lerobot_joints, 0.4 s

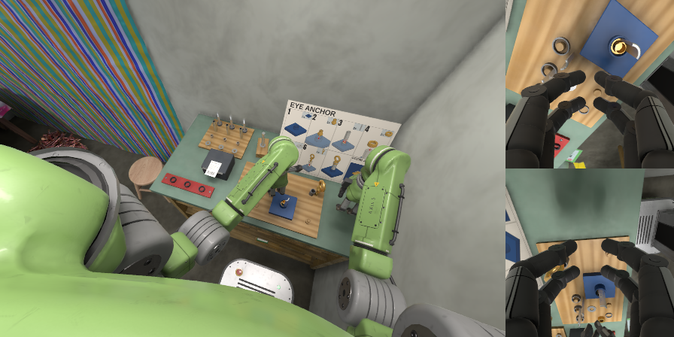R joints 2 -33 83 56 130 135 -49, 444 -207 182, 0 1 -100, -100 5 1, 27, tips 18 -22 147, 18 22 147, -18 22 147, -18 -21 147. L joints -23 -22 66 58 43 -127 99, 443 52 129, 2 3 -100, -86 -51 -3, 9, tips 18 13 147, 18 -13 147, -18 -12 147, -18 13 147. Torso joints 818. Base. Camera 96 21 848, 48 16 -86, 32 -95 0
{"right_j1.pos": 1.6, "right_j2.pos": -33.1, "right_j3.pos": 83.4, "right_j4.pos": 55.9, "right_j5.pos": 129.8, "right_j6.pos": 135.3, "right_j7.pos": -49.0, "right_grip.pos": 22, "right_thumb_x.pos": 18.4, "right_thumb_y.pos": -21.8, "right_thumb_z.pos": 146.5, "right_index_x.pos": 18.4, "right_index_y.pos": 21.5, "right_index_z.pos": 146.6, "right_middle_x.pos": -18.4, "right_middle_y.pos": 21.5, "right_middle_z.pos": 146.6, "right_ring_x.pos": -18.4, "right_ring_y.pos": -21.0, "right_ring_z.pos": 146.6, "left_j1.pos": -23.1, "left_j2.pos": -21.6, "left_j3.pos": 65.9, "left_j4.pos": 57.8, "left_j5.pos": 42.9, "left_j6.pos": -126.6, "left_j7.pos": 98.5, "left_grip.pos": 7, "left_thumb_x.pos": 18.4, "left_thumb_y.pos": 12.5, "left_thumb_z.pos": 147.0, "left_index_x.pos": 18.4, "left_index_y.pos": -12.8, "left_index_z.pos": 147.1, "left_middle_x.pos": -18.4, "left_middle_y.pos": -12.4, "left_middle_z.pos": 146.9, "left_ring_x.pos": -18.4, "left_ring_y.pos": 12.7, "left_ring_z.pos": 146.9, "t1.pos": 817.5, "forward.pos": 0.0, "left.pos": 0.0, "turn_left.pos": 0.0}

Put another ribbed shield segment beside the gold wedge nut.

{"right_j1.pos": 1.6, "right_j2.pos": -33.2, "right_j3.pos": 83.5, "right_j4.pos": 55.9, "right_j5.pos": 129.7, "right_j6.pos": 135.4, "right_j7.pos": -49.0, "right_grip.pos": 22, "right_thumb_x.pos": 18.4, "right_thumb_y.pos": -21.6, "right_thumb_z.pos": 146.5, "right_index_x.pos": 18.4, "right_index_y.pos": 21.8, "right_index_z.pos": 146.7, "right_middle_x.pos": -18.4, "right_middle_y.pos": 21.8, "right_middle_z.pos": 146.7, "right_ring_x.pos": -18.4, "right_ring_y.pos": -21.4, "right_ring_z.pos": 146.7, "left_j1.pos": -10.3, "left_j2.pos": -10.0, "left_j3.pos": 55.0, "left_j4.pos": 55.6, "left_j5.pos": 44.2, "left_j6.pos": -125.6, "left_j7.pos": 52.9, "left_grip.pos": 7, "left_thumb_x.pos": 18.4, "left_thumb_y.pos": 12.2, "left_thumb_z.pos": 147.0, "left_index_x.pos": 18.4, "left_index_y.pos": -12.8, "left_index_z.pos": 147.2, "left_middle_x.pos": -18.4, "left_middle_y.pos": -12.6, "left_middle_z.pos": 146.8, "left_ring_x.pos": -18.4, "left_ring_y.pos": 12.9, "left_ring_z.pos": 146.9, "t1.pos": 817.5, "forward.pos": -0.2, "left.pos": 0.1, "turn_left.pos": 0.0}
